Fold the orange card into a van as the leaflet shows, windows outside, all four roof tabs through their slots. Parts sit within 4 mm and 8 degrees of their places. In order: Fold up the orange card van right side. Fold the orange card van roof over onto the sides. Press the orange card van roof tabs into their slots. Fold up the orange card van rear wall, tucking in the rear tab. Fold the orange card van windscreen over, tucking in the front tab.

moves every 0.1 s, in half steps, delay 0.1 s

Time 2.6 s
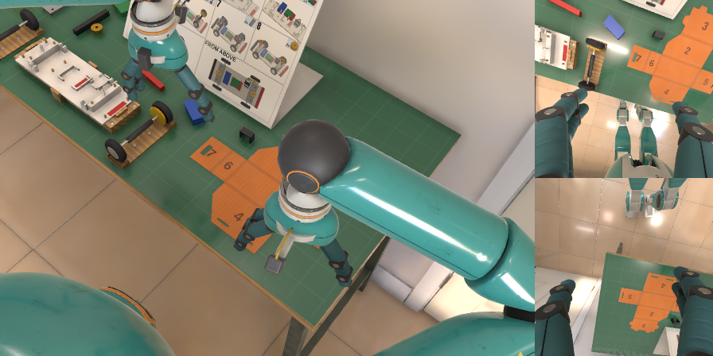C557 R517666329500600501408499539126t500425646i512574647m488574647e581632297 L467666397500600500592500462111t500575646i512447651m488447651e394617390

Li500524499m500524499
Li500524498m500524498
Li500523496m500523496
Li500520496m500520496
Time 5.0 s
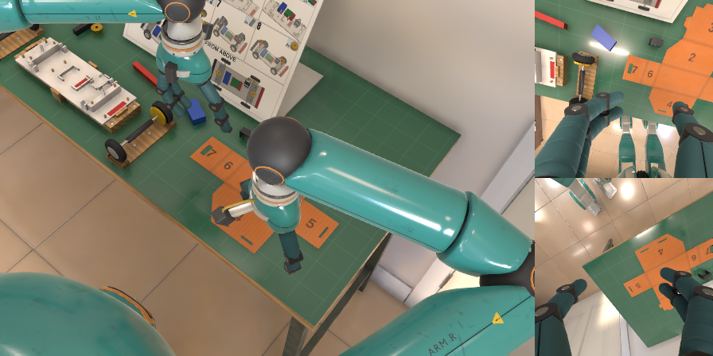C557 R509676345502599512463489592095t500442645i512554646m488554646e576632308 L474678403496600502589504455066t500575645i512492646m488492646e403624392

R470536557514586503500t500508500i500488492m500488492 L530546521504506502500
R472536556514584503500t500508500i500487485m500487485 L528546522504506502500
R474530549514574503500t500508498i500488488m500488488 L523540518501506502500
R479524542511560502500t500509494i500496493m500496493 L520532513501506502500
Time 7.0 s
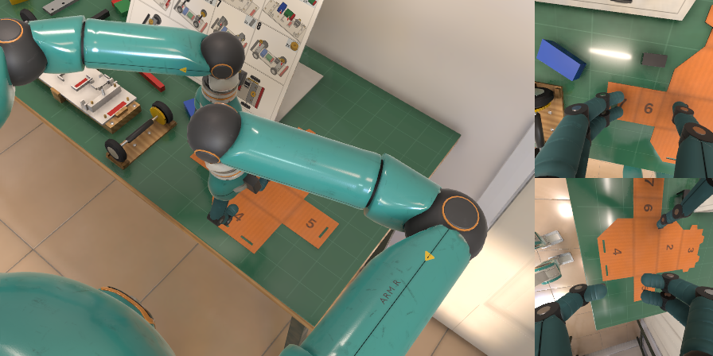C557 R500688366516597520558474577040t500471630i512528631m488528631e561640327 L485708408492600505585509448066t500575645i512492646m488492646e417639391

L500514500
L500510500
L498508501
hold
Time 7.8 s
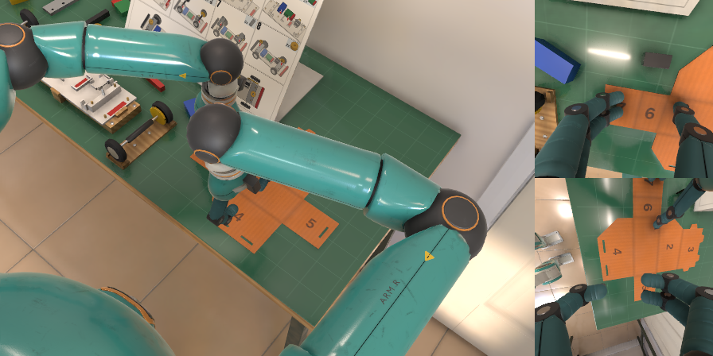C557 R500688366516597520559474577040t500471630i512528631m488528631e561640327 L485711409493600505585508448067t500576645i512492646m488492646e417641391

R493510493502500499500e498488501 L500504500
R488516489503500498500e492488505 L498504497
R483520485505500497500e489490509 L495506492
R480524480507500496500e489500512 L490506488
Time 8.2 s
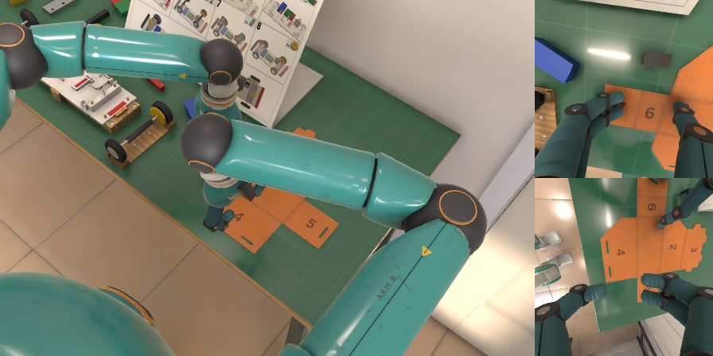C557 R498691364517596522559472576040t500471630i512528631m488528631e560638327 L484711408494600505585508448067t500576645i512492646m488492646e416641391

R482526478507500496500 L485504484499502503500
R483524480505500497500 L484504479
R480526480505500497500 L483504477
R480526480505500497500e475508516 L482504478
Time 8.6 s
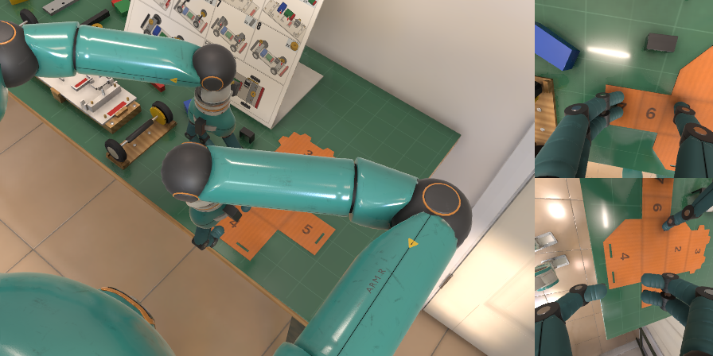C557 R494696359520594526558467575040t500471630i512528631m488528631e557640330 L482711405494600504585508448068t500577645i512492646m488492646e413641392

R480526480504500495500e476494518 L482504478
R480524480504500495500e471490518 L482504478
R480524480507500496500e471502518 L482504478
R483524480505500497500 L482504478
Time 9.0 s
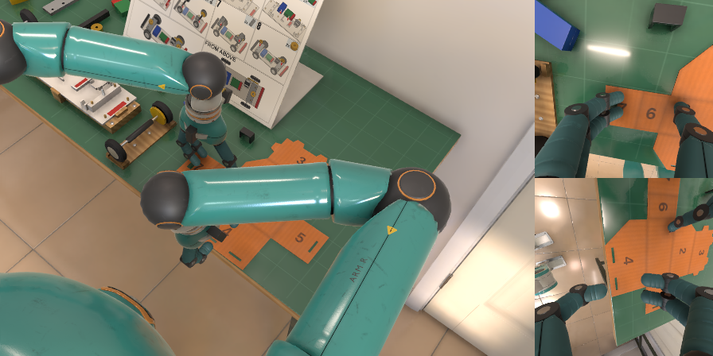C557 R489702355524592530556462573040t500471630i512528631m488528631e551640334 L478711400494600504585508448068t500577645i512492646m488492646e410640393

R485522484503500498500 L482504478
R488514489503500498500 L485504481e491492501
R492510491e482496509 L489504486
R496508493502500499500e487490506 L492504491
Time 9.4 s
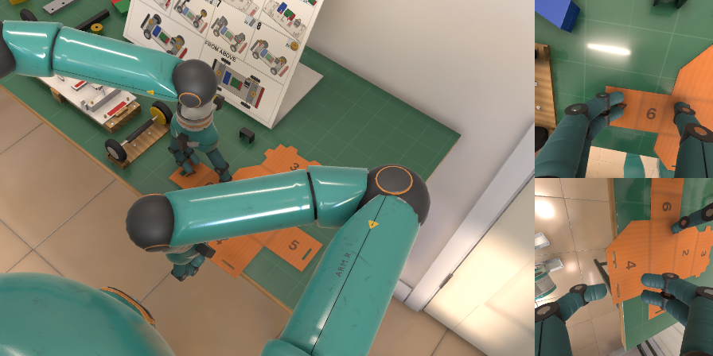C557 R486706352525591533556458572040t500471630i512528631m488528631e546643337 L475711396494600504585508448068t500577645i512492646m488492646e406639393

Re492492503
hold
hold
hold
R501510502 L499506498499500503500
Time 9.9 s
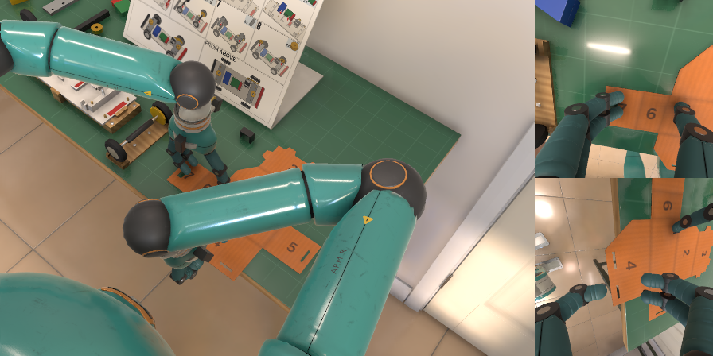C557 R486707351526591534555458572040t500471630i512528631m488528631e545641338 L475711396494600504585508448068t500577645i512492646m488492646e406639393

R503522501 L499510498498500504500
R504534500500498500500 L497512499
R506540498500496500500 L497514499499502506500
R511538507 L499514498
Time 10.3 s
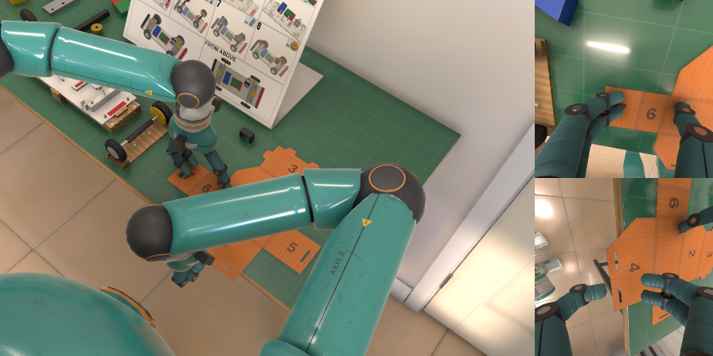C557 R486711351526591534555458572040t500471630i512528631m488528631e545644338 L475711396494600503585507448068t500577644i512492646m488492646e406639393

R517530515500498500500
R518516522
R517504523 Li500500501
R509494514
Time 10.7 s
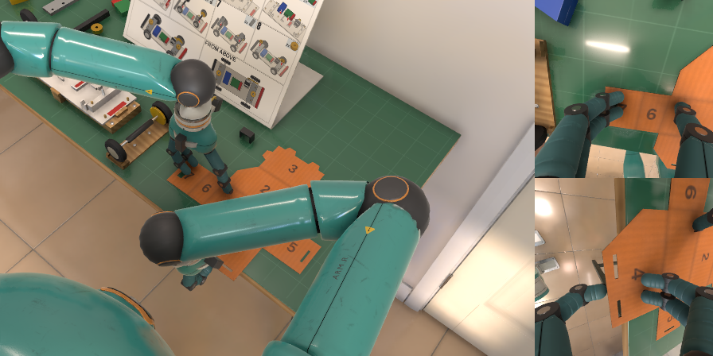C557 R489718354525590534553457573040t500471630i512528631m488528631e548647336 L475711396494600502585506448068t500578644i512492646m488492646e406639393

R503486505
R502476503 Li500499501
R503468505e504472500
R505462508497500502500e513466494
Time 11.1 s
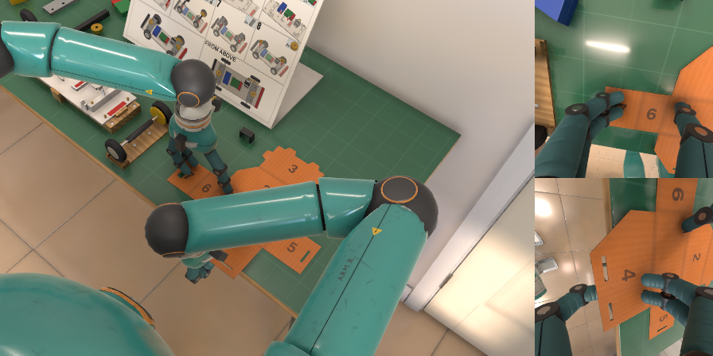C557 R491715356525591534554457573040t500471630i512528631m488528631e550645335 L475711396494600502585507448068t500578644i512492647m488492646e406639393

R509460514493500504500e519468488
R516462521492500505500e525470484
R518464524492500505500e529472482
R521468529493500504500e524476482
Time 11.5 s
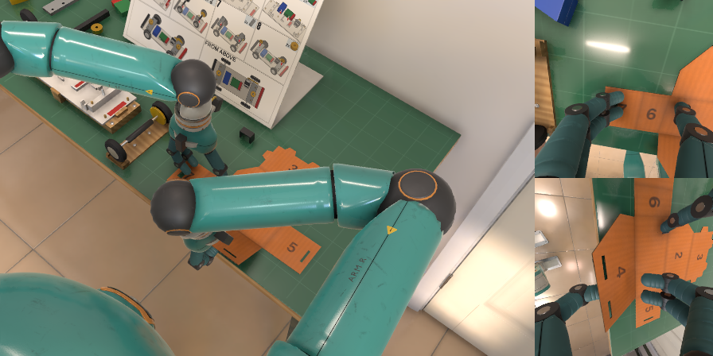C557 R492706358523592531555462575040t500471630i512528631m488528631e553638333 L475711396493600502585507448068t500577644i512492647m488492646e406639393

R524474534
R525482536498500501500t500500499
R526486538
R526494538
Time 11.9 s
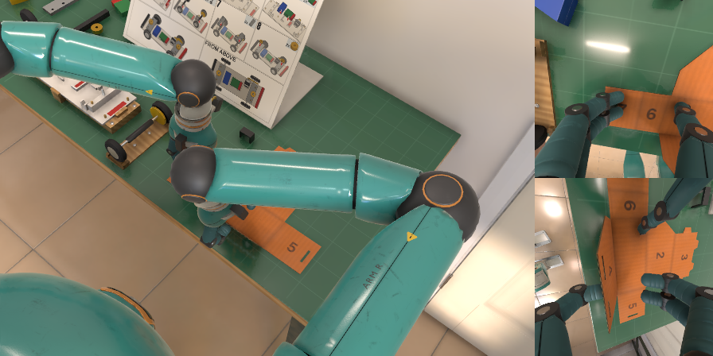C557 R497700365521594528555466576040t500471630i512528631m488528631e557634329 L475711396494600502585507448068t500577644i512492647m488492646e406639393

R524502534
R522508531t500501500
R520510528
R515510519
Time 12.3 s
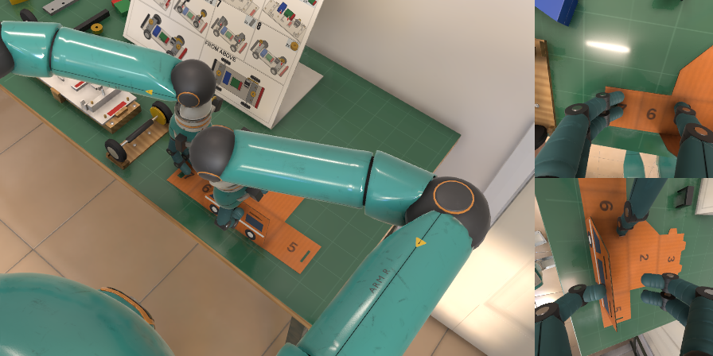C557 R503700372521594528555466576040t500471629i512528631m488528631e560634327 L475711396493600502585507448068t500577644i512492647m488492646e406639393

R509504511
R500488500498500504500
R492472491494500506500
R490462488490500506500e501474497
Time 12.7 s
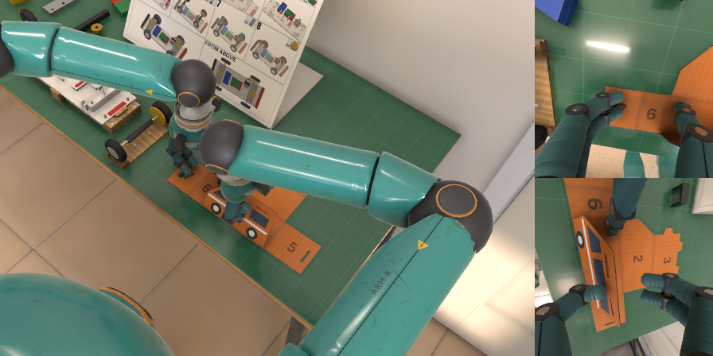C557 R504700375520594527556467576040t500471629i512528631m488528631e561635327 L475711396493600502585507448068t500577644i512492647m488492646e406639393

R493458488485500510500e501472494
R499456498484500512500
R506460510486500511500
R523476533485500510500 Li500500499
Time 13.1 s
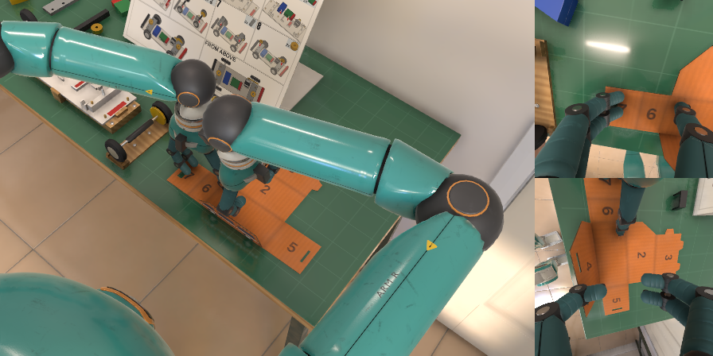C557 R503691372513598518558478579040t500471629i512528631m488528631e561629325 L475711396493600502585507448068t500577644i512492647m488492646e406639393

R538490556485500510500
R546506573483500511500
R546516580481500512500
R544526581480500510500 Li500500501
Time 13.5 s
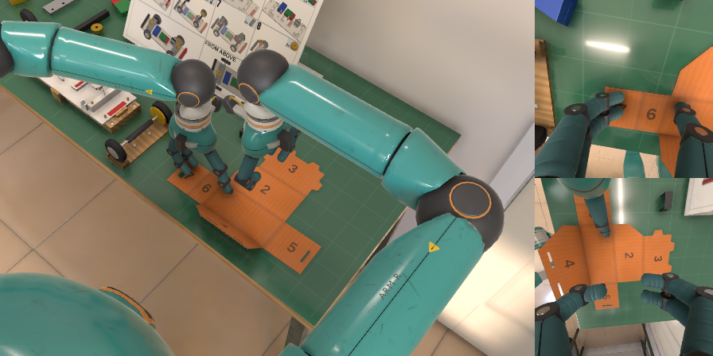C557 R510688383505600506559492580040t500471629i512528631m488528631e561631326 L475712396494600502585506448068t500577644i512492646m488492646e406639393

R540534579482500509500
R536548572487500506500 Lm500500501
R531560563491500501500 Li500499501
R522564545
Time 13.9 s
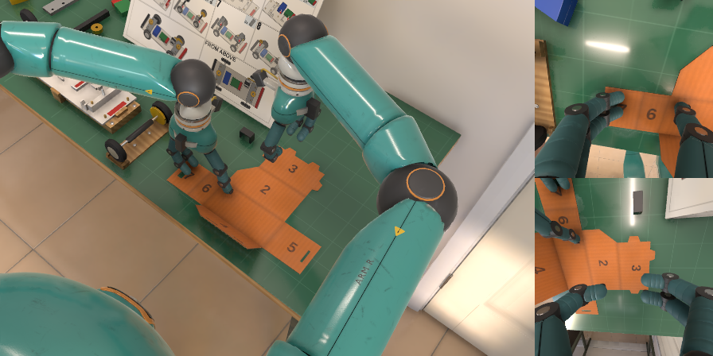C557 R519695399498600492559508580040t500471629i512528631m488528631e551638335 L475711396494600502585506448068t500577644i512492646m488492647e406639393

R513560527501500494500e470524517
R509548514e487516506
R502534506
R499520503
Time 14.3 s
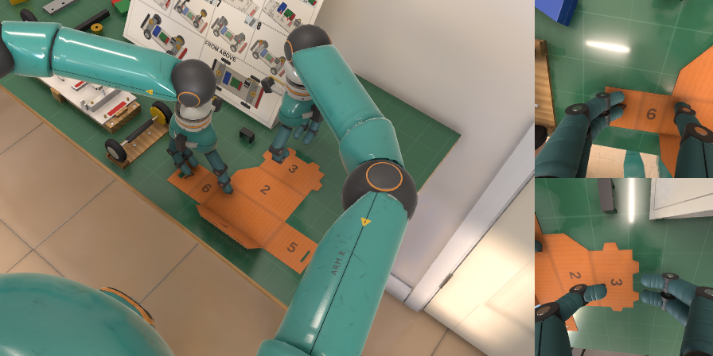C557 R522707405500599490559508580040t500471629i512528631m488528631e543643339 L475711396493600502585507448068t500577644i512492647m488492647e406639393

hold
hold
hold
R504508500
R507514500
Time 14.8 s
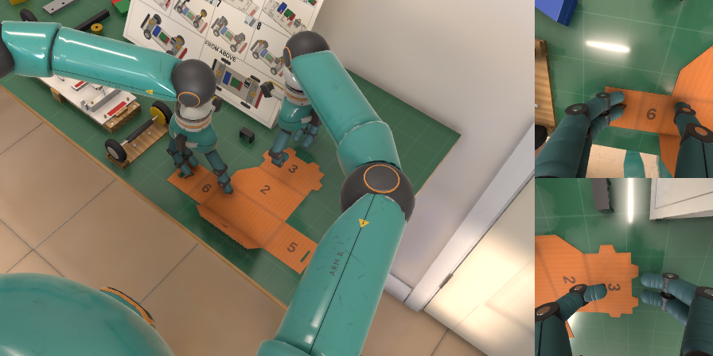C557 R522710406500600490559508580040t500471629i512528631m488528631e542645339 L475711396493600502585507448068t500577644i512492647m488492647e406639393

R506518501
R501520502
R500518500
R500512500
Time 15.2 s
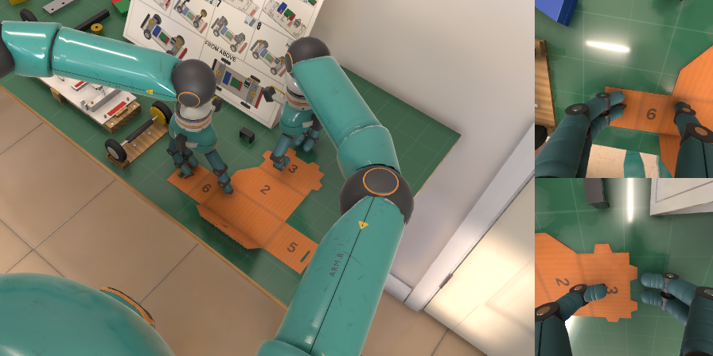C557 R523713406500600490559508580040t500471629i512528631m488528631e542647339 L475711396493600502585507448068t500577644i512492647m488492647e406639393

R501510502
R501508502
R500506500
hold
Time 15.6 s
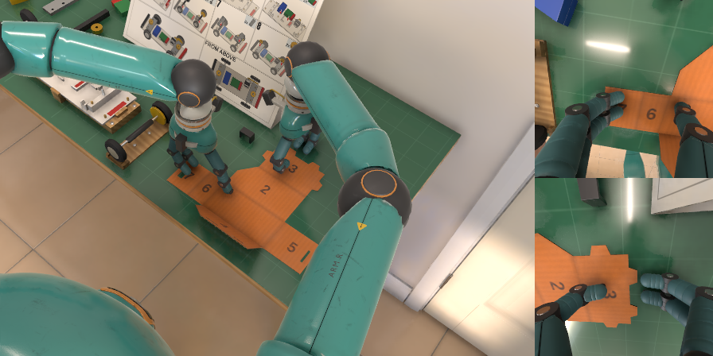C557 R523715406500600491559507580039t500471629i512527630m488528631e542648339 L475711396493600502585507448068t500577644i512492647m488492647e406639393

hold
R497504495
R495504492
R494504490i500501501
R495504492
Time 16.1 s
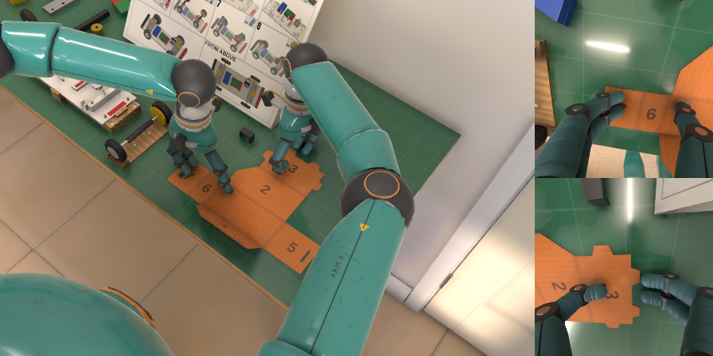C557 R522715405500600491559507580040t500471629i512528630m488528631e543648338 L475711396493600502585507448068t500577644i512492647m488492647e406639393

R494504494i500500502
R494502494
R496498493498500501500
R497494495i500497501
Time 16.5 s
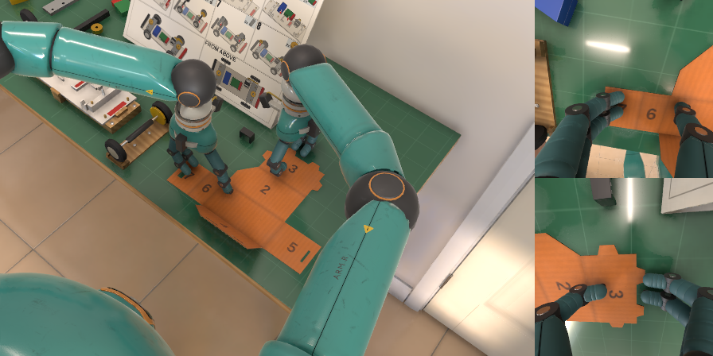C557 R521715404500600491559507580041t500471629i512530631m488528631e545647338 L475711396493600502585507448068t500577644i512492647m488492647e406639393

R498490497
R497484499i500494498
R496482498i500493498
R495480496i500492497
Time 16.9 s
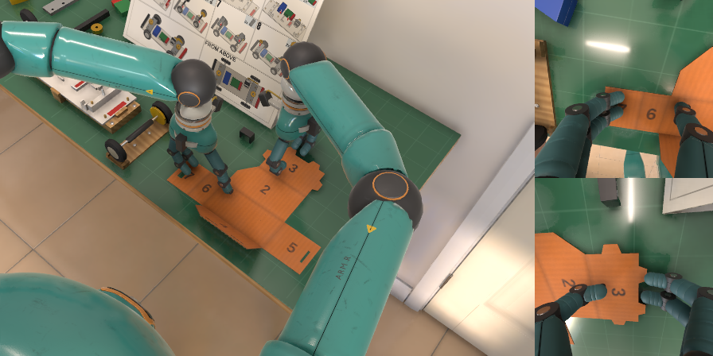C557 R521713403500600491559507580042t500471629i512532633m488528631e545646338 L475711396493600502585507448068t500577644i512492647m488492647e406639393

R493478493i500492497
R492476491i500491497
R491478489i500491496
R489478486i500490496
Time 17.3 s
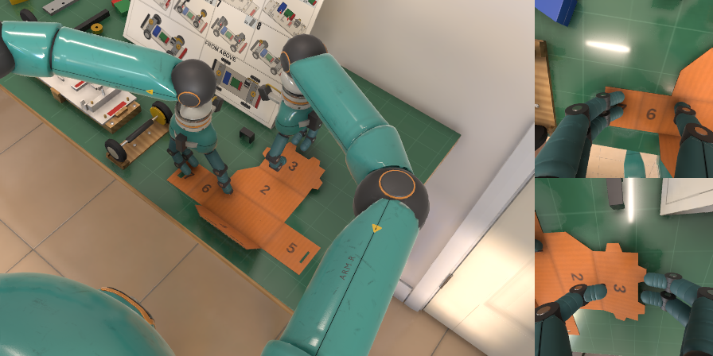C557 R521708402500600491560507580041t500471629i512531632m488528631e547644337 L475711396493600502585507448068t500577644i512492647m488492647e406639393

R486480485e508482495
R485482484i500491498
R484484482
R488488484
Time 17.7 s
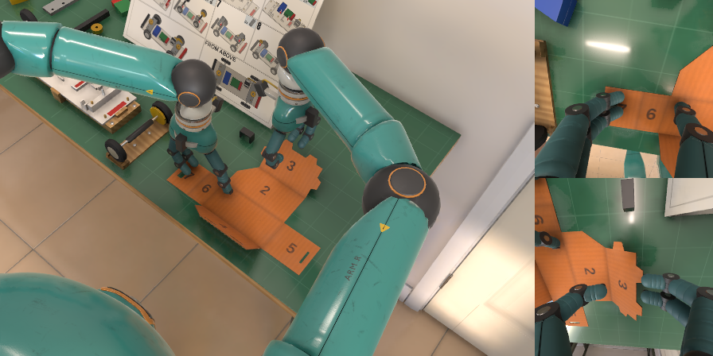C557 R519703400500600491560507580039t500471629i512527629m488528631e549640336 L475711396493600502585507447068t500577644i512492647m488492647e406639393

R503492501495498503500i500495500
R518496517490500506500i500497501
R530512526491500508500i500503502
R535534525494500509500i500505502
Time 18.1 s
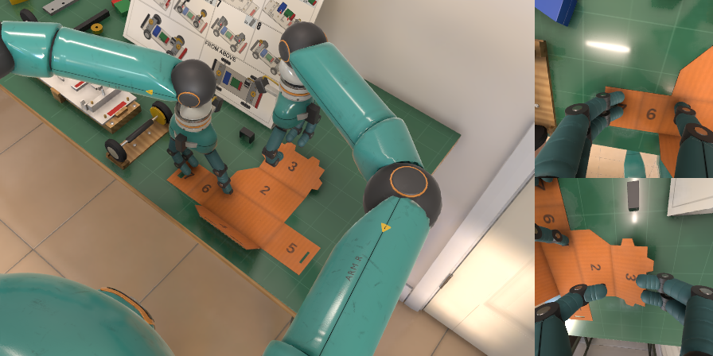C557 R519700400498599488560511580036t500471629i512522629m488528631e548640336 L475711396493600502585507448068t500577644i512492647m488492647e406639393

R531548516498500508500i500505501
R525548506500500507500
R516540499499500506500i500502500
R510530496499500506500
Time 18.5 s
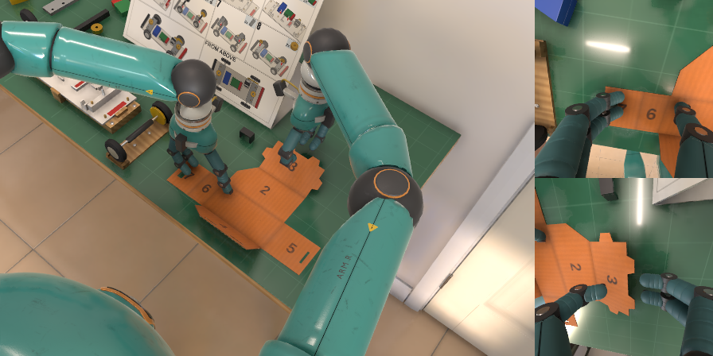C557 R526709403491598485559517579039t500471629i512527630m488528631e545646338 L475711396493600502585507448068t500577644i512493647m488492647e406639393

R503516498
hold
hold
R490506485502502499500
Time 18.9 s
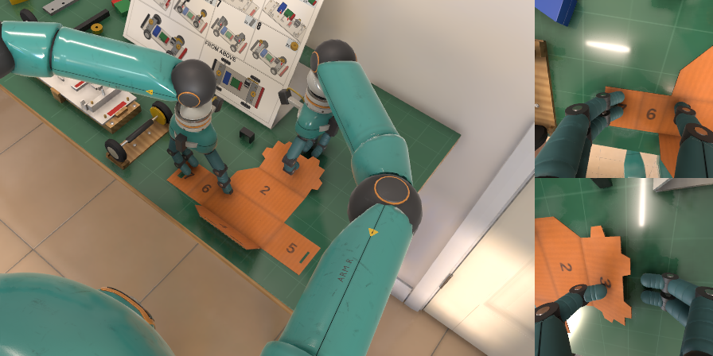C557 R527713402489598484558519579039t500471629i512528630m488528631e545648337 L475711396493600502585507448068t500577644i512493647m488492647e406639393

R481510470503502498500
R480506468e535494480
R482496476
R488484484 L497514499
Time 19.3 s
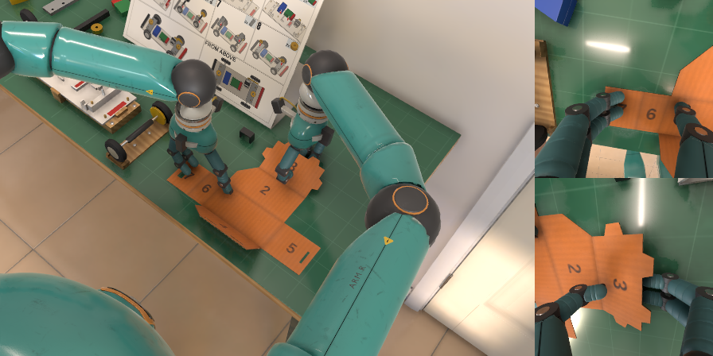C557 R523714397490599486559517579039t500471629i512528630m488528631e552648334 L475711396493600502585507448068t500577644i512492647m488492647e406639393

R493476488502500503500
R494472490502500506500
R495474492
R495486496499500503500
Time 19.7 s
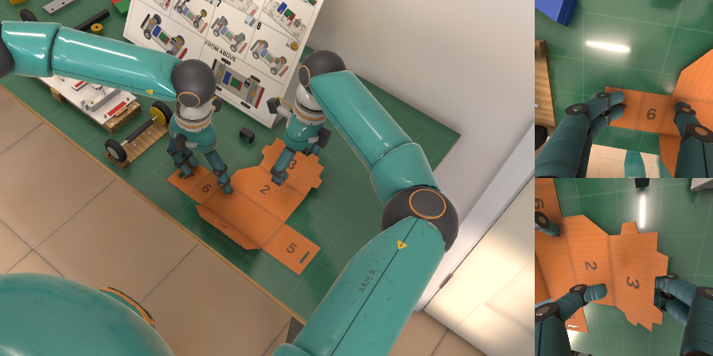C557 R521709394488598488559517579040t500471629i512528630m488528631e555645331 L475711396493600502585507448068t500578644i512493647m488492647e406639393

R500496500
hold
hold
hold
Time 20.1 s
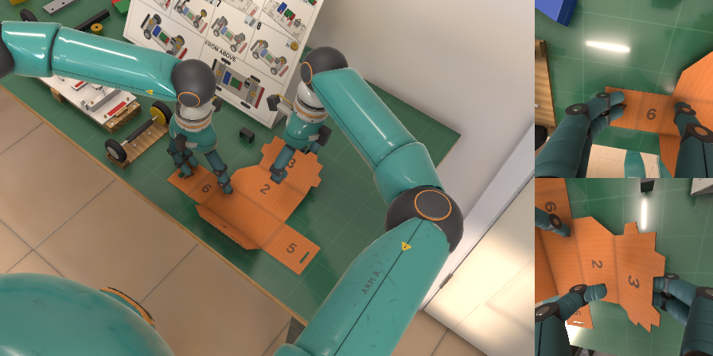C557 R521707393486598487558518579040t500471629i512528630m488528631e556645331 L475711396493600502585507448068t500578644i512493647m488492647e406639393

hold
Rt500490510m500495504
Rt500493511m500503505
Rt500492510m500502505
Rt500488507m500506504
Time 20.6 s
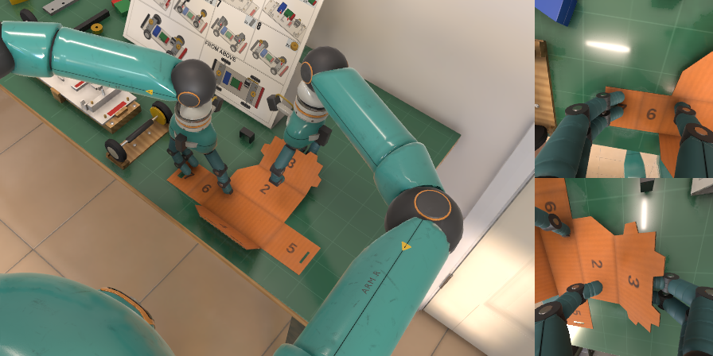C557 R521707393486598487558518579047t500464639i512528630m488528635e556645331 L475711396493600502585507448068t500578644i512493647m488492647e406639393

Rt500484506m500505504
Rt500483504m500506504
Rt500482502m500506504
Rt500482500m500506503
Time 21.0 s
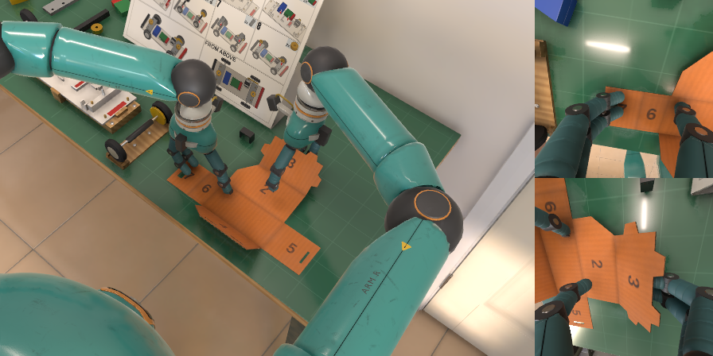C557 R521707393486598487558518579069t500445646i512528630m488535640e556645331 L475711396493600502585507448068t500578644i512493647m488492647e406639393

Rt500484499m500506503
Rt500488498m500506503
Rt500492498m500506503
Rt500495498m500507502
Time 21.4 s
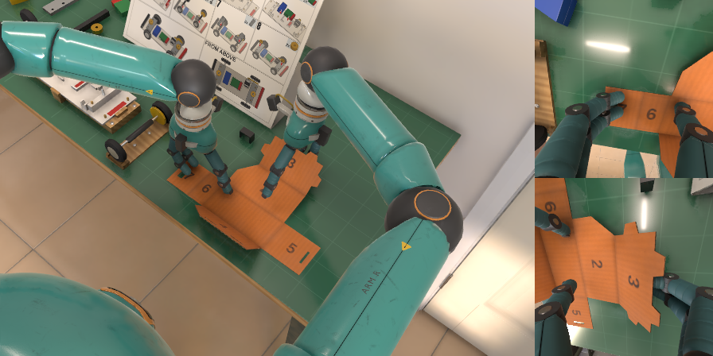C557 R521707393486598487558518579093t500426645i512528630m488543644e556645331 L475711396493600502585507448068t500578644i512493647m488492647e406639393

R500498500t500496499m500507502
R498486497501500502500t500496499m500507502
R493474493500500504500m500507501
R490470488502500506500m500507501
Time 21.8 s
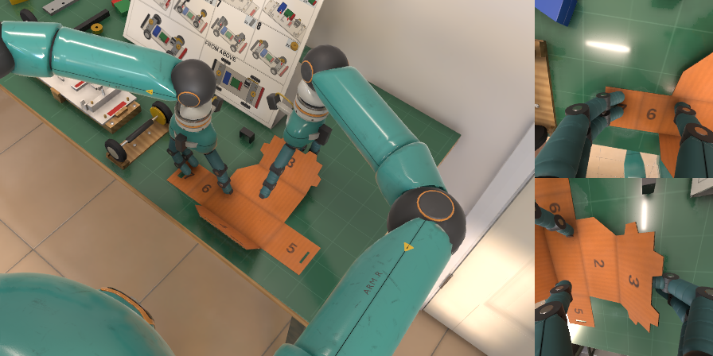C557 R520705393486598488558518579103t500420643i512528630m488552647e557644330 L475711396493600502585507448068t500578644i512493647m488492647e406639393

R488472484502500506500m500507501
R488472481502500506500t500501500m500507500
R487474480503500508500m500507500
R483476477502500511500m500507500
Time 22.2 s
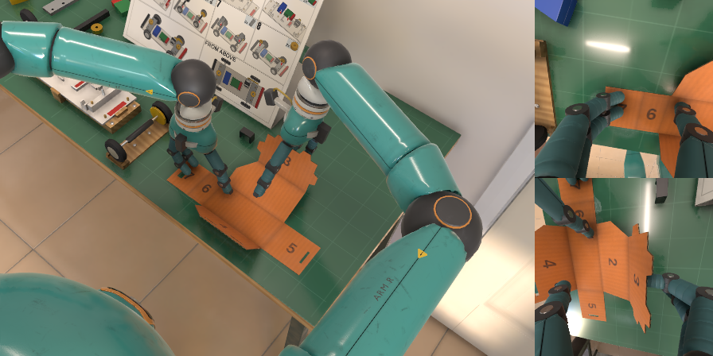C557 R517699389481598490557520579107t500420643i512528630m488561648e560642327 L475711396493600502585507448068t500578644i512493647m488492647e406639393

R481478474502500511500t500501500m500507499
R480480472502498511500m500507499
R479482471501498513500m500507499e523494476
R480488468502500515500m500506499
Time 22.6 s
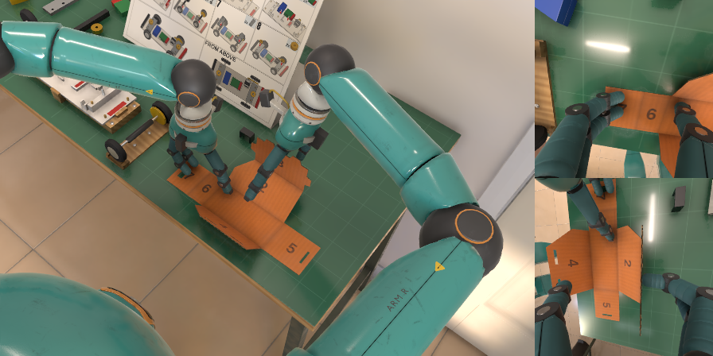C557 R512694383473596492555522580111t500421643i512528630m488570647e565641323 L475711396493600502585507448068t500578644i512493647m488492647e406639393

R479490466504500514500m500505499
R477494467503498512500
R478498469502498511500
R478502469503500508500
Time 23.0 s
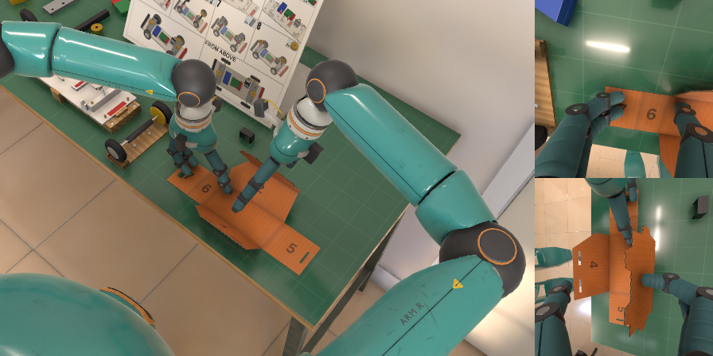C557 R507691376464593494552525582114t500422644i512528630m488576646e570641317 L475711396493600502585507448068t500578644i512493647m488492647e406639393

R478506469505502504500
R477510472509502499500
R479512475511504495500
R482516478514506491500
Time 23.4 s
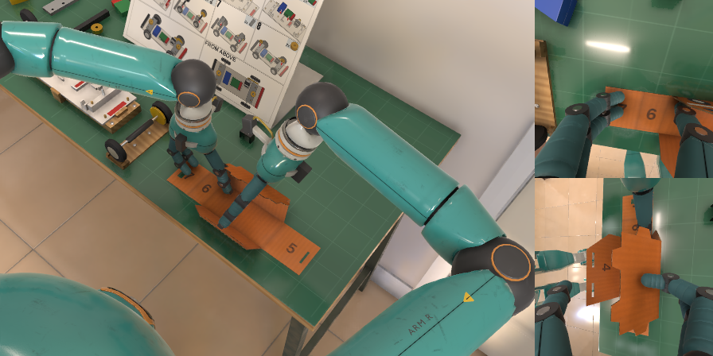C557 R502693369463593500553521582114t500422644i512528630m488577646e573642313 L475711396493600502585507448068t500578644i512493647m488492647e406639393

R485518481516506488500
R488518484518506487500
R490518488518508487500
R491516489516508488500e500492500
